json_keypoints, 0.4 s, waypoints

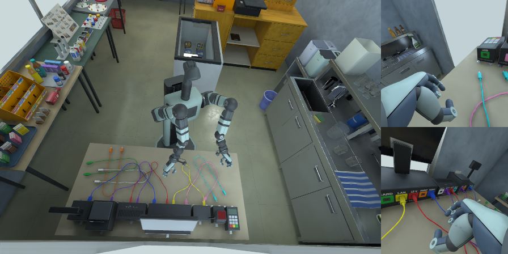R 457 -303 134, 42 0 -91, 0 -100 0, 22, tips 13 15 90, 13 63 92, 5 37 62, -8 34 55. L 573 101 112, 31 -36 -88, -76 -65 0, 13, tips 14 -21 90, 14 -58 91, 5 -36 62, -8 -34 56. Base. Camera 798 -488 1336, -44 35 -83, 48 87 12
{"right": {"points": [407.5, -303.0, 242.7, 457.5, -282.0, 133.6, 457.3, -324.4, 133.6], "thumb": [13.5, 15.1, 90.4], "index": [13.4, 63.4, 91.7], "middle": [4.8, 36.8, 62.4], "ring": [-8.3, 34.1, 55.1]}, "left": {"points": [536.5, 143.6, 217.5, 560.8, 89.9, 111.7, 585.7, 111.5, 111.6], "thumb": [14.0, -21.4, 90.4], "index": [14.2, -57.7, 91.2], "middle": [5.3, -36.3, 62.5], "ring": [-8.3, -33.9, 55.9]}, "base": [0.0, 0.0, 0.000]}

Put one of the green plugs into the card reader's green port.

{"right": {"points": [407.6, -304.6, 242.6, 457.7, -283.3, 133.6, 457.5, -325.9, 133.5], "thumb": [13.4, 14.9, 90.4], "index": [13.1, 63.4, 91.6], "middle": [4.8, 36.9, 62.5], "ring": [-8.3, 34.1, 54.3]}, "left": {"points": [537.1, 141.1, 217.8, 561.3, 87.8, 111.7, 586.4, 109.6, 111.7], "thumb": [14.0, -21.2, 90.5], "index": [13.9, -57.7, 91.1], "middle": [5.3, -36.4, 62.6], "ring": [-8.3, -33.9, 56.0]}, "base": [-15.8, -44.7, -0.098]}
